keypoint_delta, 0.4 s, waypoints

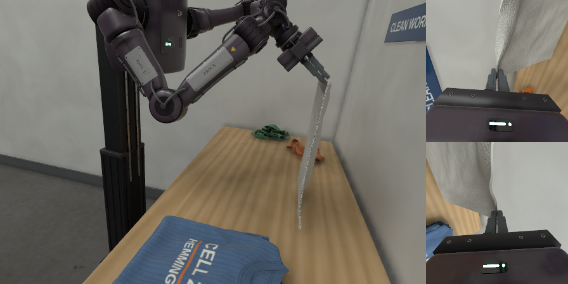R 300 65 709, 73 65 -22, 62 -76 -19, 3. L 375 62 947, 73 64 -23, -61 77 19, 4. Base. Camera 1372, 2 36 93, 100 -7 0

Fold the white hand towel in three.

R500498500503496499498503501 L500499500503495499498502501 B500500500
